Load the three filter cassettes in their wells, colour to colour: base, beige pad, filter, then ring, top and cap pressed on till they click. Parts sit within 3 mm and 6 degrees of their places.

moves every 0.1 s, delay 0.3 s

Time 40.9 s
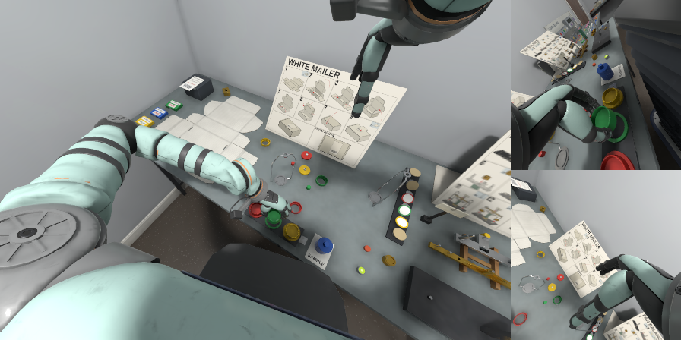C558 R541543313500600499531501595080t513490603i518589604m503590605e601495257 L513633292500599488400501507036t512486604i517437605m503438605e421572319 E517552

hold
L501499499
hold
Lt500485497
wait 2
L500508498
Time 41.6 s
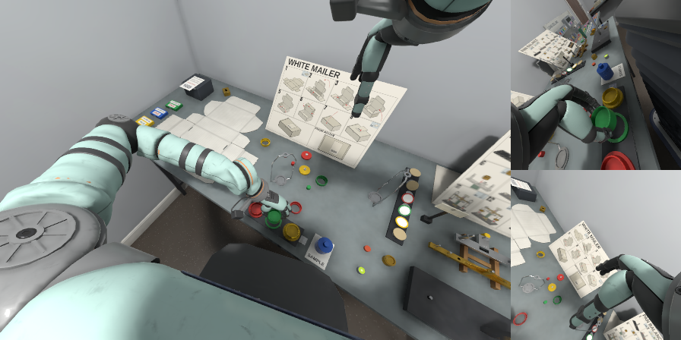C558 R541543313500600499531501595080t513490603i518589604m503590605e601495257 L513634292499599488400500507036t512486604i517437605m503438605e422572319 E517552

L500517498
L500515498
L500510499
L500505499
L500502500
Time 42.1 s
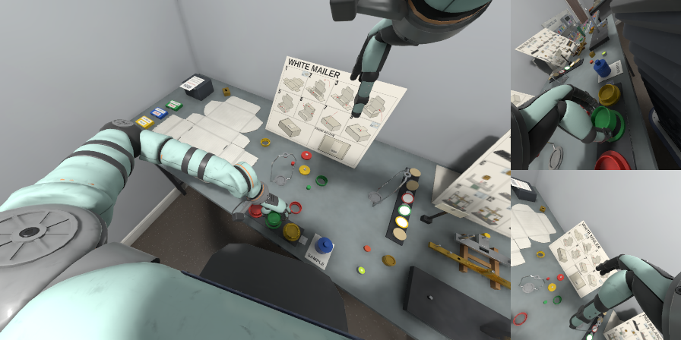C558 R541543313500600499531501595080t513490603i518589604m503590605e601495257 L513638292499599488400500507036t512486604i517437605m503438605e422574318 E517552

L500501501501500500500
L500500501502500500500
L500501499505500499500
L500502498507500499500
L500502497507500500500
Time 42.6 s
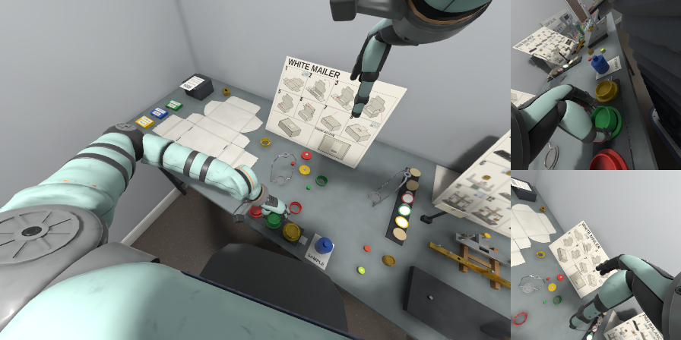C558 R541543313500600499531501595080t513490603i518589604m503590605e601495257 L513641293499599489400500507036t512486604i517437605m503438605e422577317 E517552

L500502497506500500500
hold
hold
L500499499501500500500
hold
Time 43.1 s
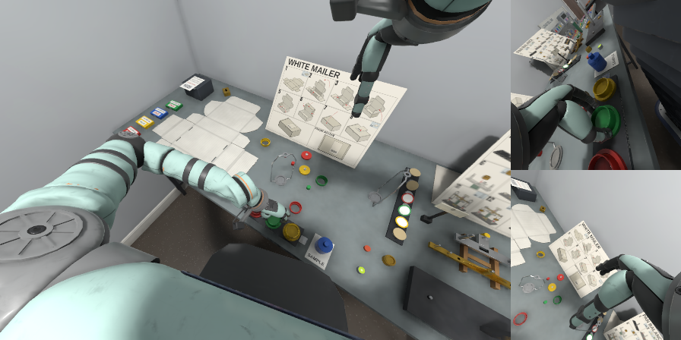C558 R541543313500600499531501595080t513490603i518589604m503590605e601495257 L513643292500600499400500507036t512486604i517437605m503438605e422581315 E517552

hold
hold
R499499499500500501500
R497501499499500503500
R493503499499500507500
R489504498498500511500e505507502
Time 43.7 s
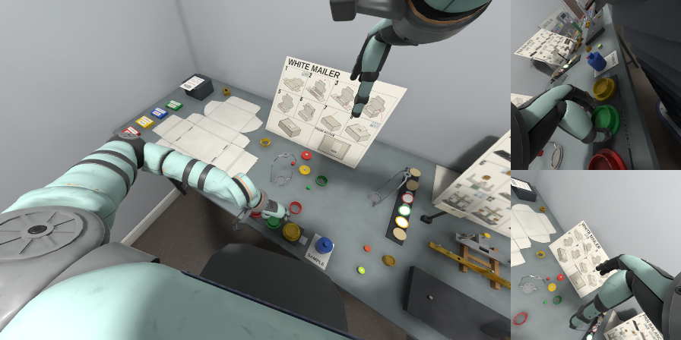C558 R541543313499600499531501595080t513490603i518589604m503590605e601495257 L513643292500600500400500507036t512486604i517437605m503438605e422581315 E517552

R486505498497500515500e506508502
R483505498496501519500e509512503
R479505497494502524500e511515504
R476503496492503528500e512518504
R473498495491505532500e513519503
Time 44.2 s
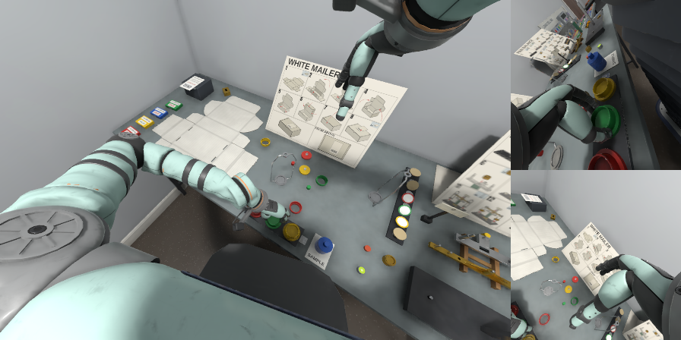C558 R535546313480598495530511595080t513490603i518589604m503590605e603498258 L513643292500600500400500507036t512486604i517437605m503438605e422581315 E517552

R472492495489507536500e515523503
R473485496486509541500e516525502
R477477499483512545500e517527500
R483468503480514548500e518529498
R492461509477516552500e518532497
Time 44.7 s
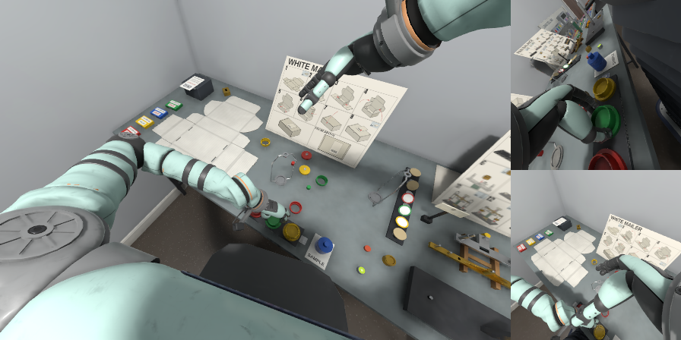C558 R519544310428568484522544587080t513490603i518589604m503590605e609507260 L513643292500600500400500507036t512486604i517437605m503438605e422581315 E517552

R505456516474518555500e518534495
R521453523471520557500e518534492
R539455530468521560500e517533489
R557461536468521563500
R576474539468522565500
